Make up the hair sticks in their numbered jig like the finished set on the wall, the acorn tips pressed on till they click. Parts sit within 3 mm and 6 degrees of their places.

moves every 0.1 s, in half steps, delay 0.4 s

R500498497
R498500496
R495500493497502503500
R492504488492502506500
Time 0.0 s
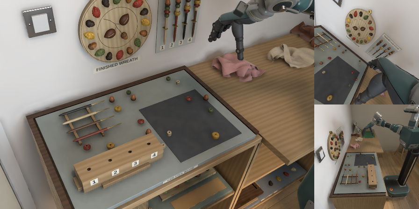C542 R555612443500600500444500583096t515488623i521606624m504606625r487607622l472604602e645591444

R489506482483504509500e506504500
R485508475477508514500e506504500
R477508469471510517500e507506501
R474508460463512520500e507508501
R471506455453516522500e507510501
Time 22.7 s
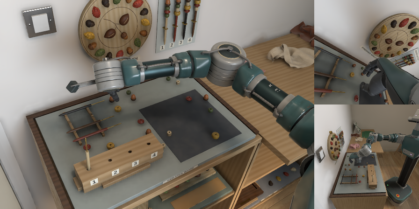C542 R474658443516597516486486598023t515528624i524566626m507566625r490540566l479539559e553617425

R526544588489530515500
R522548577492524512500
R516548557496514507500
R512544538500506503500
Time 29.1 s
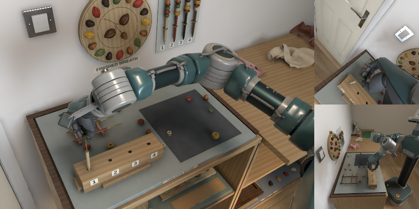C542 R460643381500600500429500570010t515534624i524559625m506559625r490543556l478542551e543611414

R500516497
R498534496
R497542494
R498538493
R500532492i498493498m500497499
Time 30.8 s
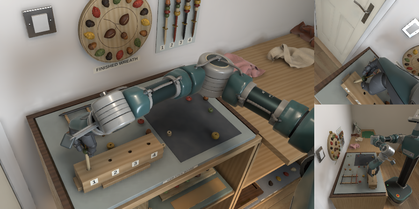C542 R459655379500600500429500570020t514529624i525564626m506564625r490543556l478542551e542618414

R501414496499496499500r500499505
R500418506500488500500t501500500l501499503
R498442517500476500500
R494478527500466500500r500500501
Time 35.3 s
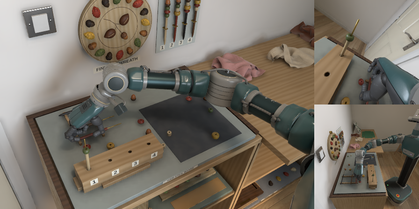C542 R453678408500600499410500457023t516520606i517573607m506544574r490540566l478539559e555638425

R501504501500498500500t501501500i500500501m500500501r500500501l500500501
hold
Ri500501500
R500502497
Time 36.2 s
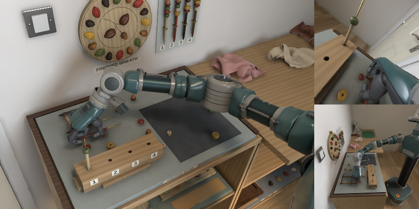C542 R452683411500600499414499449020t517522606i517571608m506544574r490540566l479539560e553641423

R501514499
Rt500503500i500495500
Rt500502500i500495500
Rt500502500
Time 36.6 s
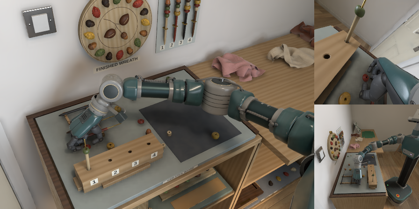C542 R451690409500600499414499449019t517523606i517570608m506544574r490540566l479539560e553644422

Rt500502500i500495500
Rt500499500i500499500
Rt500501499i500497499m500500498r500500498l500500498
Rt500503499m500500497r500500497l501500497
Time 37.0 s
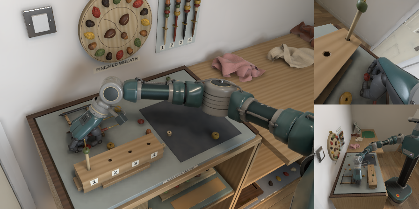C542 R451691409499600499414499449012t517527606i518564608m506544574r490540566l479539560e553644422

Rt501504499i501496499m500500497
Rm500500497r500500497l501501497
Rm500500497r500500497
Rm500500497l500500498
Rm500500497r500500497l500500498
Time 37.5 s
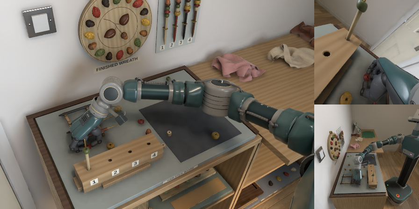C542 R451691410500600499414499449010t517528606i518563607m506544572r490540564l479539557e553644422

R501500496
R501496496t499502499i500495498m500500497r500501498l500501498
R501488496
R501472496
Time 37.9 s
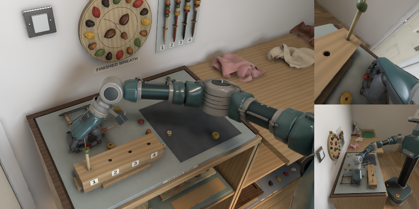C542 R451691410500600499414499449009t518529606i518563608m506544568r490540560l479540554e553644422

R503454494m500501499r500501499l500501499
R503432484
R504414474
R507402466r499501499
R508402461e496450504
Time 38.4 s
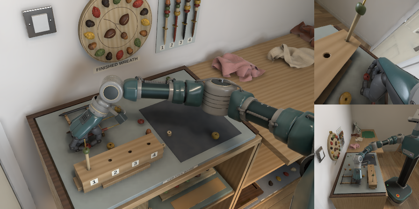C542 R451688409500600499414499449009t518529606i518563608m506544565r490541559l479540553e553642423

R511402456
R512404451
R513408447
R513412444
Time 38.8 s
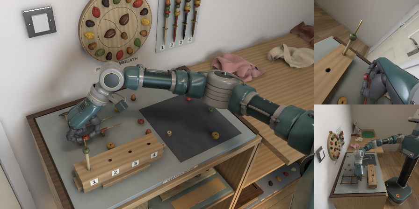C542 R452671404499600500414499449010t518529606i518563608m506545565r490542558l478541552e553634425

R513426441
R513442441
R512468446
R511488456e496488496
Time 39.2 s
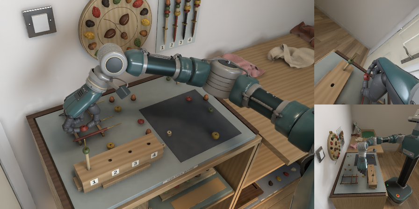C542 R455652395499600500414499449010t518529606i518563608m506545565r490542557l478541552e552625424

R506500473
hold
hold
hold
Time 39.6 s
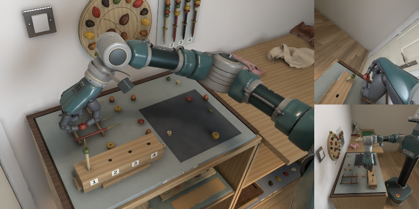C542 R457642384500600500414500449010t518529606i518563608m506545565r489542557l478541552e550620423

R504510490
R508518485
R506520487
R503514494
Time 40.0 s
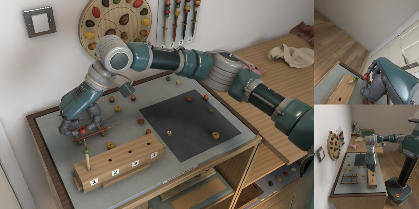C542 R458642382500600500414500449010t518529606i518563608m506545565r490542557l478541552e550620423

R501516496
R501516499
R501512499
hold
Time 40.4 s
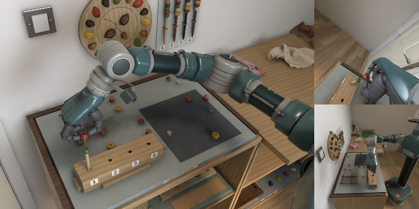C542 R458646380500600500414500449010t518529606i518563608m506545565r490542557l478541552e551622424

R501500496
hold
R501502496
R500516497
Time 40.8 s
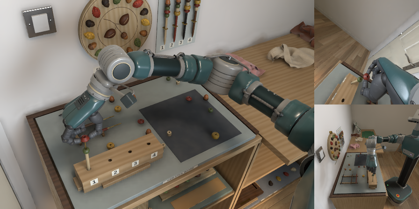C542 R458648381500600500414500449010t518529606i518563608m506545565r489542557l478541552e551623424

R499532499
R499538499
R499532499i500496499
R500520497t500501500i500499500
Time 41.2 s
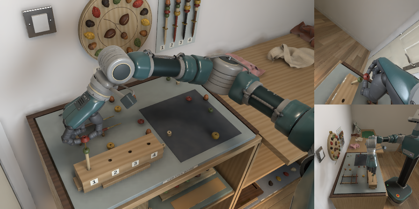C542 R458649380500600500414500449010t518529606i518563608m506545565r489542557l478541552e551624424

R500508497t500499500i500501500
Rt500498500
Rt500497500i500502499
Rt500497500
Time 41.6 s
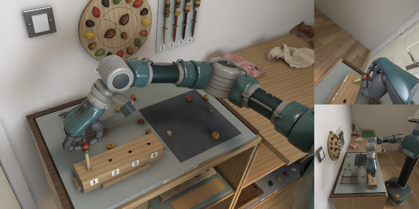C542 R458656381500600500414500449010t518529607i518564608m506545565r489542557l478541552e552628424

Ri500503500
R503494497m500499503r500500502l500499502
R503474497m500499506r500500504l500499504
R503450500500502500500m500500506r500499504
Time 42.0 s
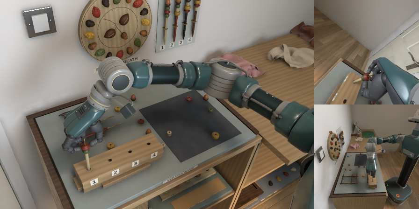C542 R458656381500600500414500449014t518526607i517566608m506545565r489542557l478541552e552628424

R508432512500506500500m500500506l500500503e501460501
R517428526500510500500m500500504r500500502
R528446547500512500500r500500502l501500502
R534472558500512500500
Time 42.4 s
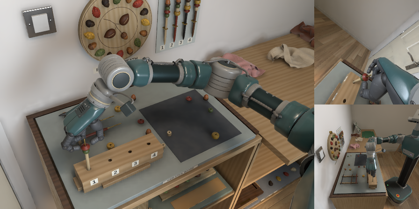C542 R458651381500600499414499450016t518525607i518568608m506544570r490542561l478540555e552626424

R531492555501510499500m500500501r500500502
R525498541501506499500l500499501
R514500521
Rr500499501
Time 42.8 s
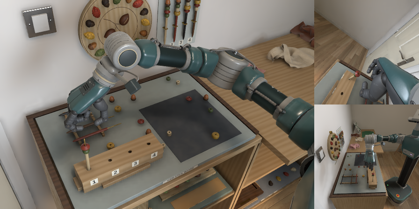C542 R463641390500600499410499456016t518525607i518568608m506544574r490541563l478540558e557620428

R500500497l501500501
Rr500499501l501500501
hold
Rt500498504i499504506m500500504
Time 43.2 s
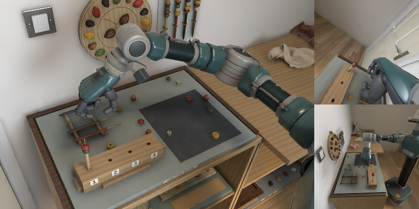C542 R466640396500600500409500459016t518525607i518568608m506544574r490541565l478539559e561621430

Rt500489513i500516515m499505522
Rt500476517i503529516m498528543
Rt500469513i505530510m499551545
Rt498474504i506521502m499552528
Ri504508499m502538509
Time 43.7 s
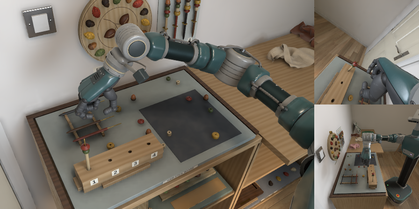C542 R466641396500600500409500459018t518524609i517570612m506543577r490540566l479539560e560621430

Rt498493498i502503499m502519500
hold
hold
hold
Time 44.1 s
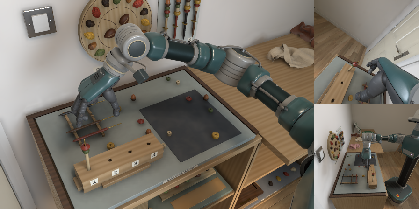C542 R466641396500600500409500459092t517492624i522604625m504594626r490540566l479539560e560621430

hold
hold
R504500501t500502501i501498501m500499500
R514508521t500512502i500491501m500493500
R526518545500504500500t500517501i500485501m500488500
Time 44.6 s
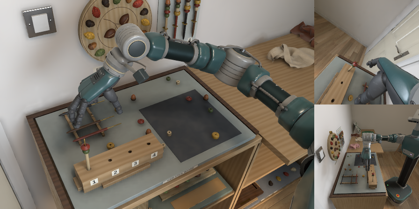C542 R466641396500600500409500459096t515488623i523606624m506606625r490540566l479539560e560621430

R540526569500512500500i500487500m500487500e554514530
R546530583500520500500t500510500i500489500m500488501e567516534
R551534590500526500500t500511500i500488500m500488500e574518532
R553538594500530500500t500514500i500488500m500488500e575518528
R553536594500534500500t500512500i500489500m500488500
